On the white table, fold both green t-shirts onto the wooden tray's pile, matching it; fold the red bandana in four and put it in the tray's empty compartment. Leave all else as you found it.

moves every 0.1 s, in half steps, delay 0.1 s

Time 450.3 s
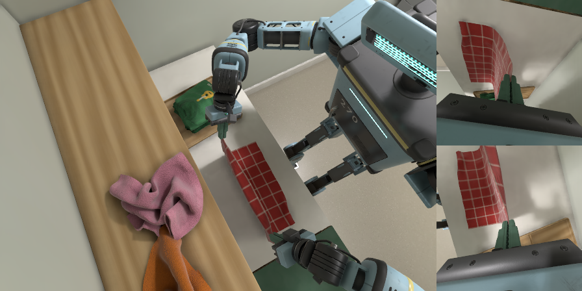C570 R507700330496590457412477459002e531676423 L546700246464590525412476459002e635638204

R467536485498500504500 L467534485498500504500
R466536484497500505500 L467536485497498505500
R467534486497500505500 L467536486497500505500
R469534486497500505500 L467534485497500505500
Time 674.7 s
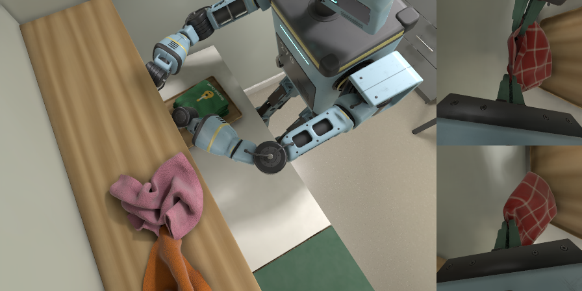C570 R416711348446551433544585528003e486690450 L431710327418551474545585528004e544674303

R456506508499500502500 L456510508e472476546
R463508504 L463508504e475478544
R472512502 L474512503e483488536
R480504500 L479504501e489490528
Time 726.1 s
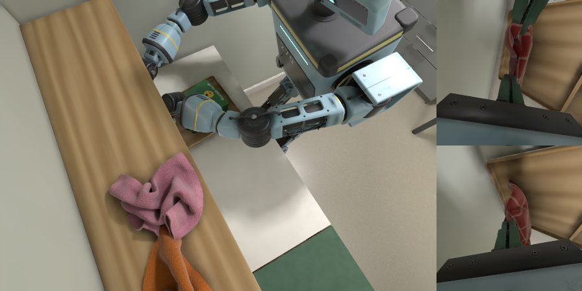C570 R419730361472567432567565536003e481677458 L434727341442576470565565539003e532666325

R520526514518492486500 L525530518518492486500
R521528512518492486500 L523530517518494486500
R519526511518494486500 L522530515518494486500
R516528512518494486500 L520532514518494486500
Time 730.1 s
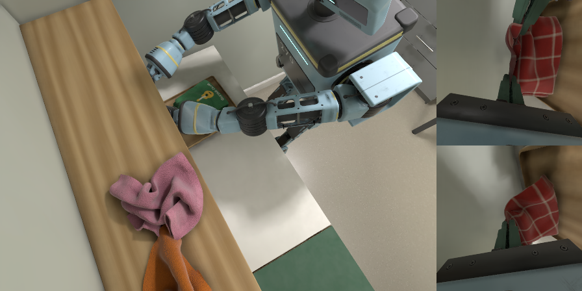C570 R404728350452542423550585515003e486686443 L417724329423552463549585517003e532672337

R497500501 L500500500
hold
hold
hold
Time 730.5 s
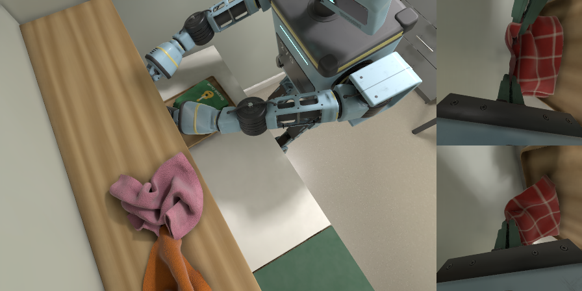C570 R404727349451542423550585515003e486686442 L417724329422551462548586517003e532672337

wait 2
R499496497500500504500 L498494499501500503500
R497490496500502509500 L495490497500500504500
R494484493500502509500 L493488492500500509500
R491480491500502509500 L493488492501500512500
R490480489501500512500 L491488487501502512500
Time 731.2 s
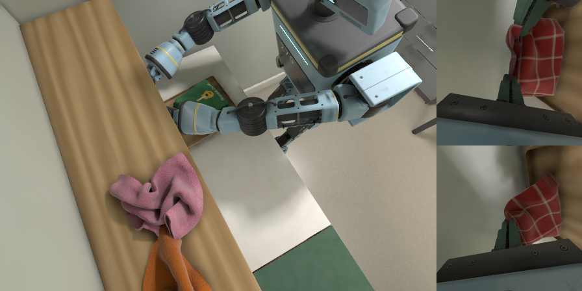C570 R403726349449540424546587514003e486685442 L416722328421548463545588517003e532672336

R488484488502502514500 L489490486501502512500
R489488490501502512500 L488494488501502512500
R491490491502502510500 L491496491502500510500
R492494494501500507500 L492496494501500507500
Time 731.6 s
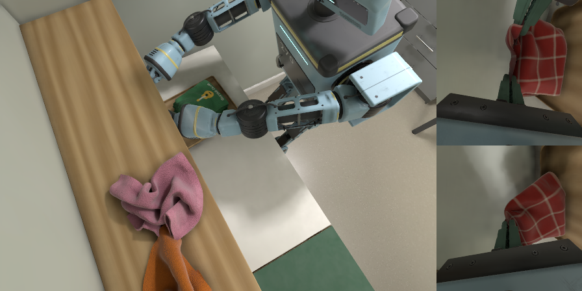C570 R401722346445536425539591515003e486684439 L414720325416542464538591518003e532673335

R494494495500500504500 L494498495500500504500
R496500498501500503500
hold
hold
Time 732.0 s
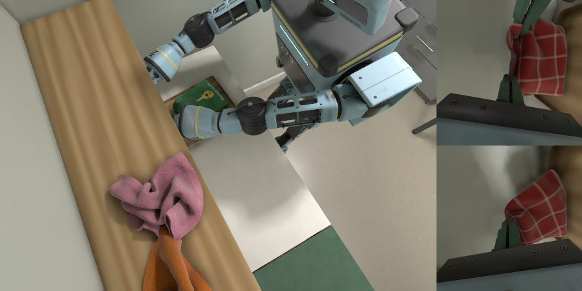C570 R400721345444534425535592516003e486684437 L413720324415539465535592518003e533674339

hold
R500500500
hold
hold
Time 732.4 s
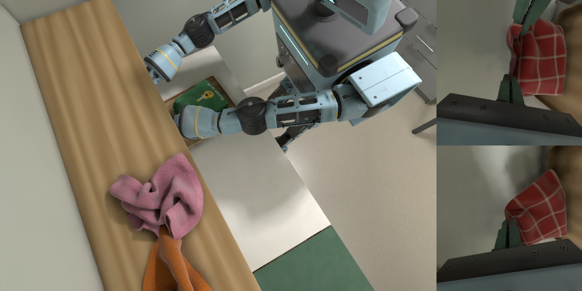C570 R400721345444534425535592516003e486684436 L413719324415539465535592518003e533674339

hold
hold
hold
R505500504502500496500 L507502503503498499500
R512502508503498493500 L515506509504498495500
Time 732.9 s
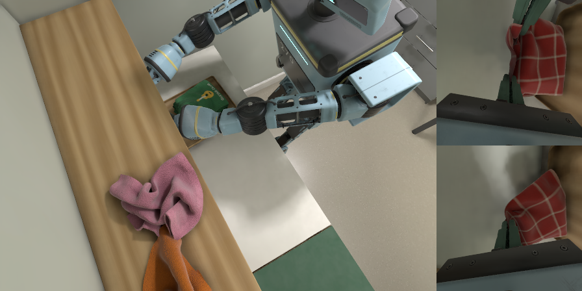C570 R400721345444535425535592516003e486684436 L413720324415539464535592518003e533674339

R518506513507498490500 L522508515506498492500
R525514518509496486500 L526510519508496488500
R528514524509496485500e483476541 L530512525509496485500
R532516526509496485500 L531514528512496484500
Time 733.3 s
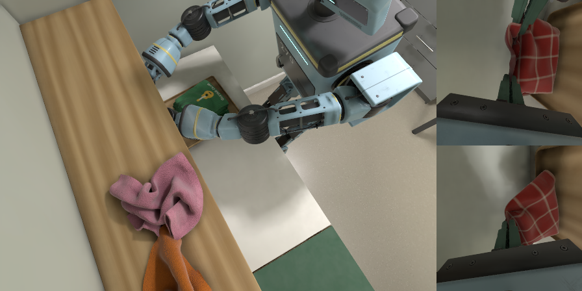C570 R404723348448543426543588521003e484680443 L418722328419547464540588524003e533671330

R530514525512496484500 L532516526512496484500
R531518523514496484500 L531520523512498484500
R528516520514496484500 L529520523512498484500
R526520519512496484500 L527520522512496484500
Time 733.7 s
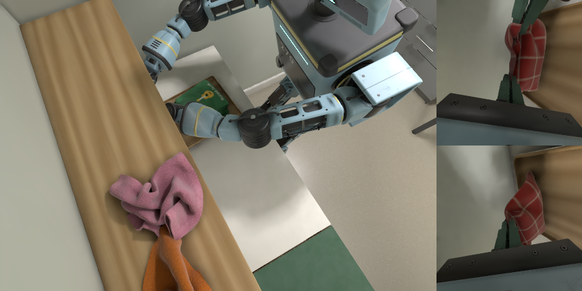C570 R410727354456555429552580530003e481677450 L425726333426559467550580533003e533668325

R525522518512496484500 L527522522514496484500
R525524518514496484500 L526524521514496484500
R523524517514494484500 L525526518514496484500
R521524516513494486500 L525526518514496484500
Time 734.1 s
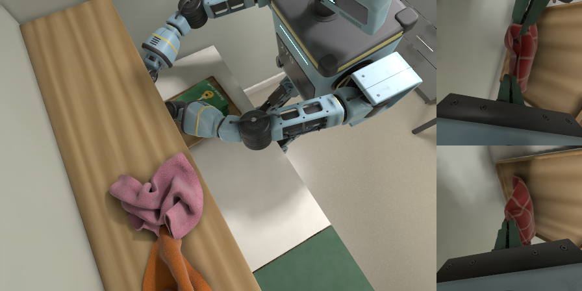C570 R416731358465567434560570539003e481676453 L430730338434570472557571542003e533668323

R521526516513496486500 L525528518514496484500
R521528516514496484500 L523530517513496486500
R518530513514496484500 L521530516513496486500
R518530513514496484500 L521530516514496484500
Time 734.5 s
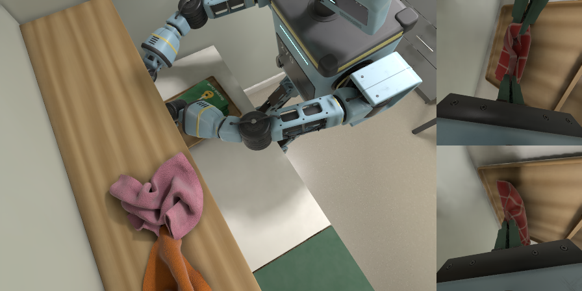C570 R420737361475576440565559547003e481676453 L435737341443579477563560550003e534670324

R516532512515494487500 L519534516514494484500
R514534513515494487500 L517536515513494486500
R513532510513496486500 L516532514512496488500
R510526507511498490500 L514528509511498490500
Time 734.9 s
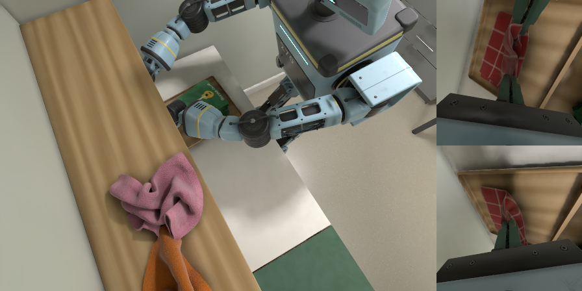C570 R423744364485584447569547555003e481677449 L439744345453587484567547558003e534674327

R508520506510498494500 L510520507508498493500
R506516505507498494500 L506516505505498494500
hold
hold
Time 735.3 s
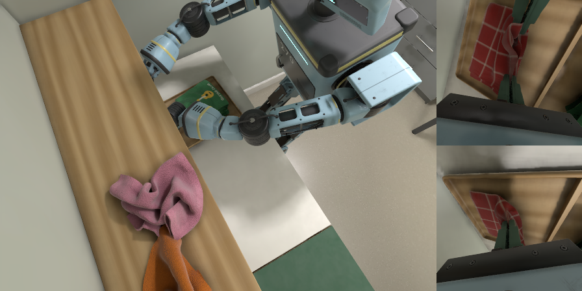C570 R425748365490587452570540559003e482678444 L441748346458590488568540561003e534676329

hold
L501500498
hold
hold
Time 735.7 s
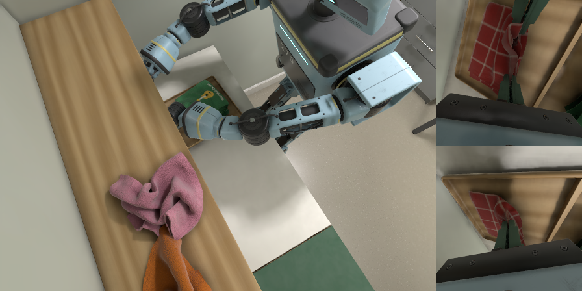C570 R425748365490587452570540559003e482678444 L441748346458590488568540561003e534676330

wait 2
R500502500 L500500500502500501500
R503504504503502499500 L501504503503502499500
R506508505504504497500 L502508505506506496500
R508510511505506494500 L503512508507510494500
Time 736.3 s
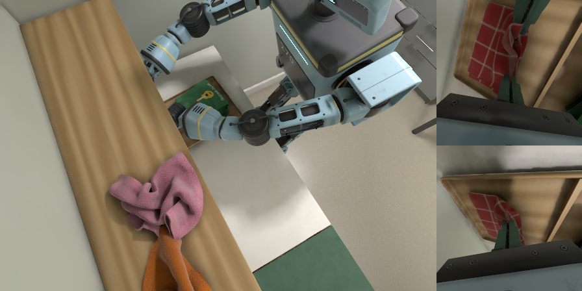C570 R425749366490588453571539558003e482678444 L441749346458590490569539561003e534676329

R510512511508508493500 L504512506508510493500
R508512511508510493500 L504512506508508493500
R509510509506508492500 L504510506506508492500
R507508508506506492500 L502508505503506493500
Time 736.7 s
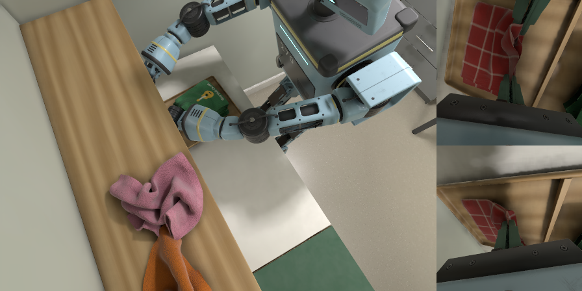C570 R427751368492590457576533556003e482678444 L442751347462592497574533558003e534678331

R505506504505504494500 L501504503503504495500
R502502501502502496500 L502504501
L503502499501502498500
hold
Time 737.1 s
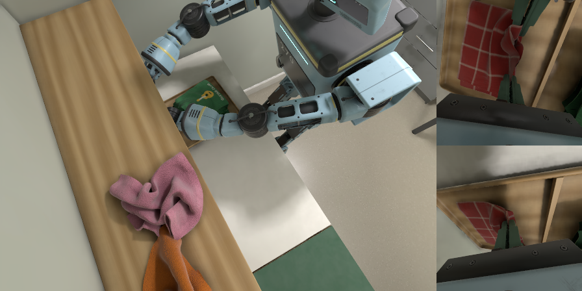C570 R428752368495591460579528554003e483678443 L442752348465594500577529556003e534678336

L500502500
L500502500
hold
hold
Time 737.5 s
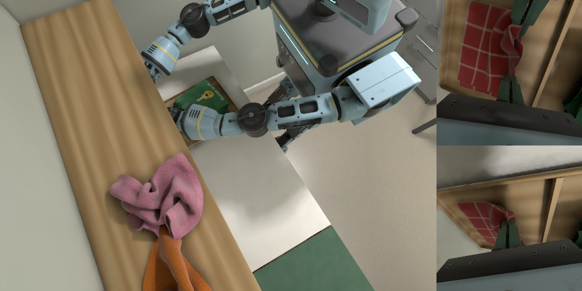C570 R428752369494591460579529554003e483678443 L442752348465594500578528556003e534678336

R499500502500500500514 L500500500501500498514
hold
hold
R501500498 L500500500
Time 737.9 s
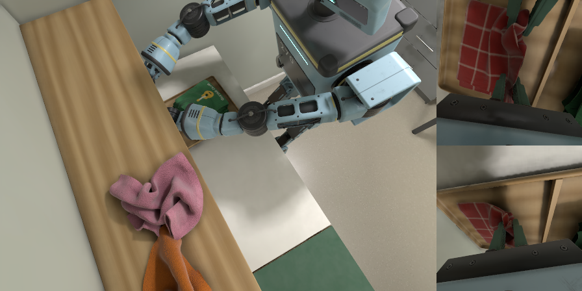C570 R428752369494591460579529554017e483678443 L442752348466594501578528556017e534678337

hold
hold
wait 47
R503494504504500497500 L504494502501498498500
R506488505504502495500 L507488503503498495500
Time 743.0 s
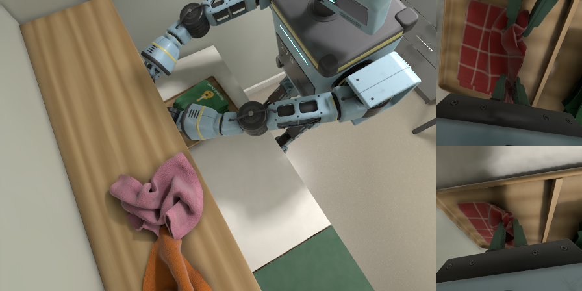C570 R428752369494591460579529554017e483678443 L442752348466594501578528556017e534678338

R508482506 L509482504503500495500
R512480508502500496500 L511478510
R514474509 L514472509
R515468509 L516470508
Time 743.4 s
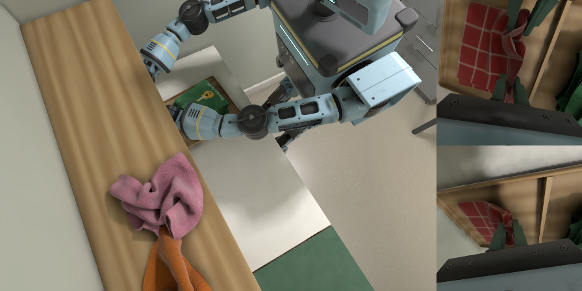C570 R430748370497592462580525554017e481676446 L444749350469595502578525557017e534676332

R516468508499500502500 L514468507499500502500
R514468507497500505500 L514468507498500504500
R514468504495500506500 L514468504497500505500
R512466503494500508500 L513466501495500506500
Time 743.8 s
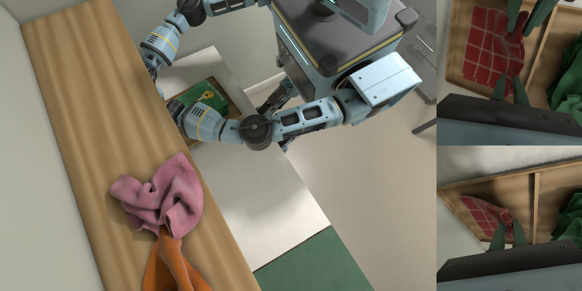C570 R433742372495592461580527554017e480672453 L447742351467595501578526557017e535673322

R512468499494500508500 L511468501493500510500e503474466
R511468496493500510500 L508468497492500512500
R510470494492500512500 L510472494492500512500
R508472493492500512500 L509472491492500512500
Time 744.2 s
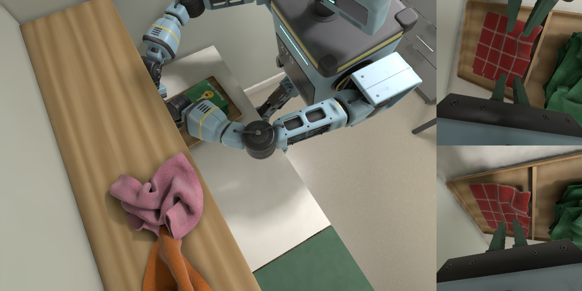C570 R436735372489590457578535552017e479668461 L450735351461592496576535555017e536668315

R506476492493498510500e499484517 L506476492493500510500
R506480492494498508500 L505480494494500508500
R505486494495500506500 L505488494495500506500
R503492495496500505500 L503492495
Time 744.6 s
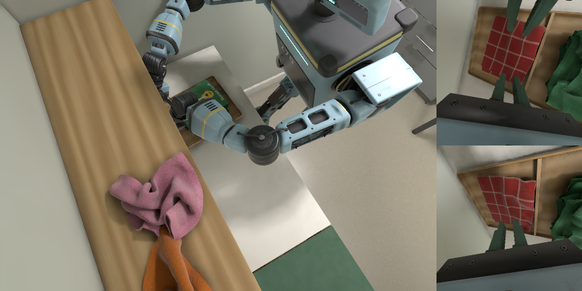C570 R437729370482586453574543551017e478665464 L451730349453588492573543553017e537665309

R501494498 L502496496499500502500
hold
R500500500 L500500500
hold
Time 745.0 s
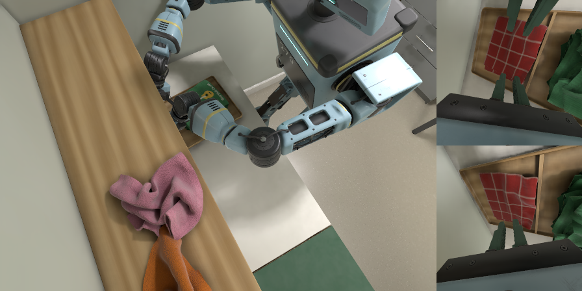C570 R437728369480585451573546550017e479665465 L452729349452587490572546553017e538664308

R498502499 L501500498
R494502495501500503500 L508496488499500502500
R489506490501502507500 L516494476496500505500
R485510484502502510500 L524490463494500508500
R481514480501502512500 L529488456494500508500
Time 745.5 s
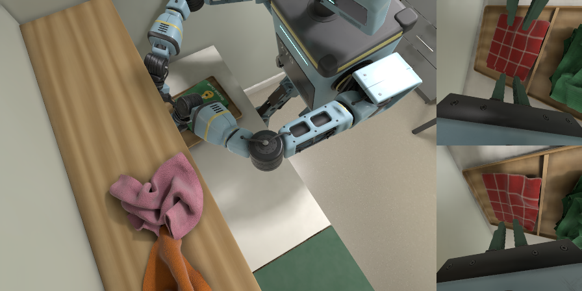C570 R436729368477584452572548550017e478665464 L454728345450586489571548552017e539663305

R477514478501502512500 L535486454494500508500
R476518480501502512500 L536486455494500508500
R475522477501504512500 L537486458494500508500
R472526476501504512500 L538486461494500508500
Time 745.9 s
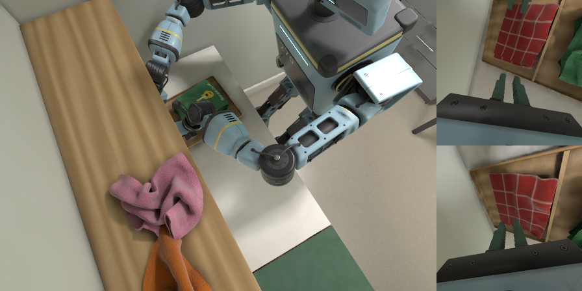C570 R431733364469583453568554549017e478667458 L461725336444582485567555549017e545661294

R470528475501504512500 L542486462494500508500
R470532475501506512500 L543484465494500508500e537484460
R473536476500506509500 L545484466495500506500
R477536478500504509500 L544484468497500507500
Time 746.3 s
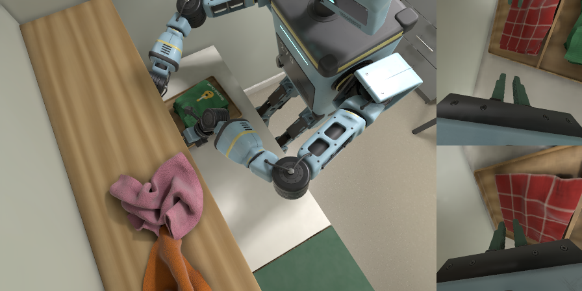C570 R424739358461580455566558548017e480671449 L470721328439577482564562547017e553659284

R480542482 L546490468497500505500
R483542483500502504500 L543488469496500503500
R488536488500502504500 L536488475496498503500
R493528492 L525492485
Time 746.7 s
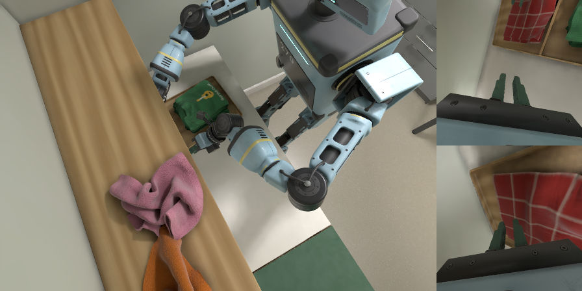C570 R421748354458579456564561547017e483677440 L480718321436574480561565545017e562657276

R495514497499502502500 L512496493499500502500
hold
R500500500
hold
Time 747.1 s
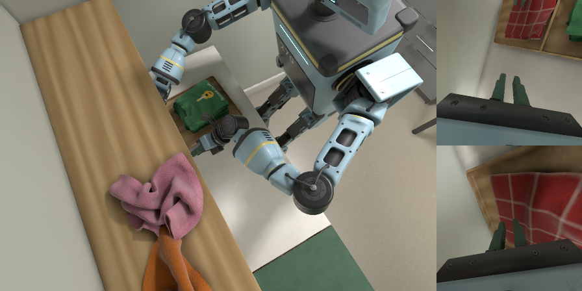C570 R420750354456578456564562546017e484679437 L482718320435573480560566545017e565657274

hold
R500506500
R500512500
R501514498
R500512500
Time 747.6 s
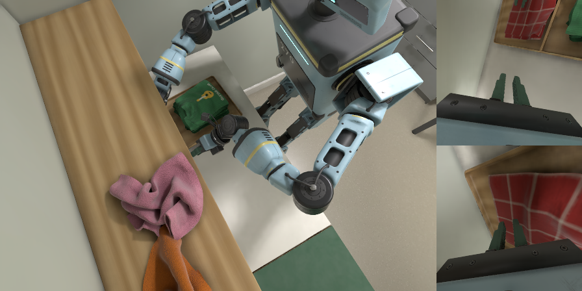C570 R420752354456578456564562546017e485680436 L482718320435573480560566545017e565657274

R500508500
hold
hold
hold
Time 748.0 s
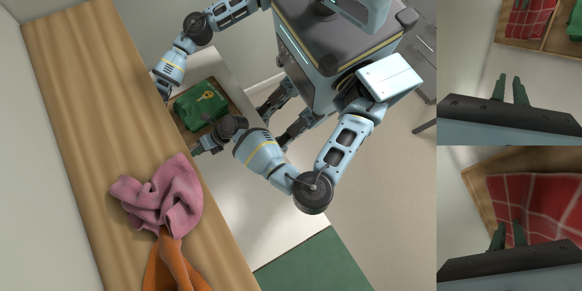C570 R420753353456578456564562546017e486681435 L482718320435573480560566545017e565657274

hold
hold
R499500502
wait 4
R498502499
R498504499
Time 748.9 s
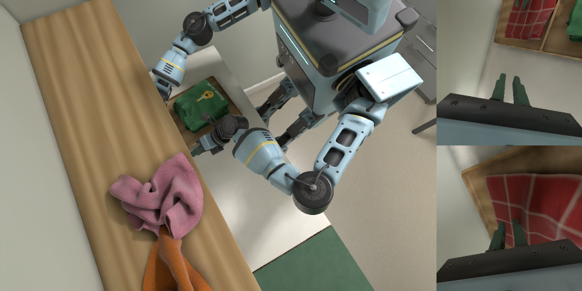C570 R420753354456578456564562546017e485681436 L482718320435573480560566545017e565657274

R500506500
R502506501
R500506500
hold
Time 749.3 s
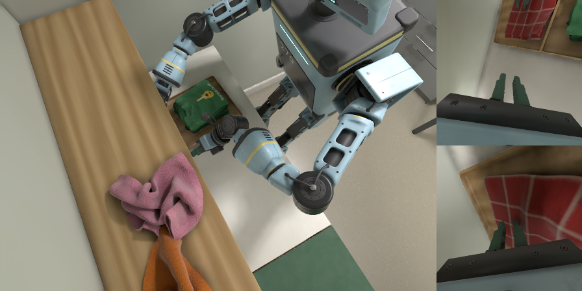C570 R419754354456578456564562546017e486681435 L482718320435573480560566545017e565657274

hold
R500504500
R499504497
R496504494
R494504490
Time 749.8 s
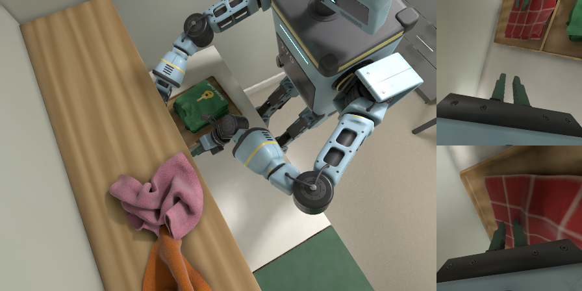C570 R419754353456578456564562546017e486682435 L482718320435573480560566545017e565657274

R494504490
R494504493
R496504494
hold
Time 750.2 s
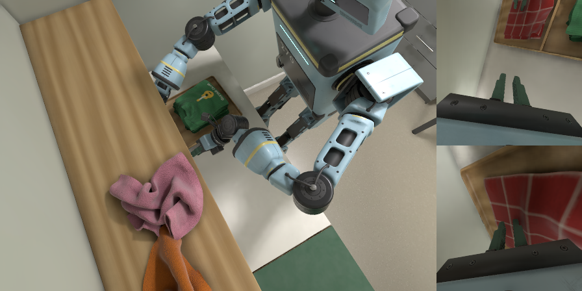C570 R418754352456578456564562546017e487682431 L482718320435573480560566545017e565657274

hold
hold
R498504499
R494504495
R491506491
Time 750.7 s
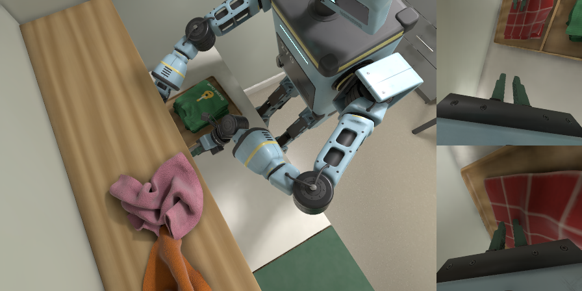C570 R417754351456578456564562546017e488682430 L482718320435573480560566545017e565657274

R491506491
R490504493
R490506493
R494506495
